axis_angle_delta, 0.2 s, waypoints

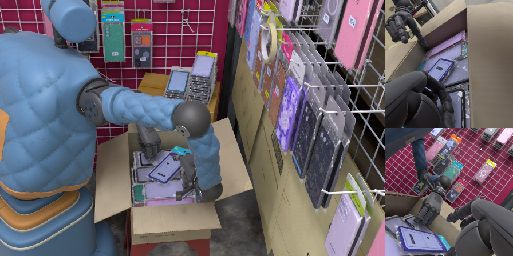R 349 -391 645, 26 51 -82, 37 73 58, 68, tips 19 -13 122, 28 100 125, 6 44 75, -13 40 67. L 386 -178 555, -1 -4 -100, 18 98 -4, 0, tips 17 -39 107, 24 -50 109, 6 -44 72, -13 -41 65. Camera -500 -1155 1684, 61 52 -60, 68 -73 6

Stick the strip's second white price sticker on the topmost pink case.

right position: 0.0 0.0 0.0; gripper: 5.5; thumb: -0.2 1.2 0.2; index: -0.1 -0.9 0.0; middle: 0.0 0.0 0.0; ring: 0.0 0.0 0.0
left position: 0.1 0.9 -0.2; rotation: 0.88 -0.02 0.48 0.1; thumb: 0.0 -0.1 0.0; index: 0.0 0.2 -0.1; middle: 0.0 0.0 0.0; ring: 0.0 0.0 0.0
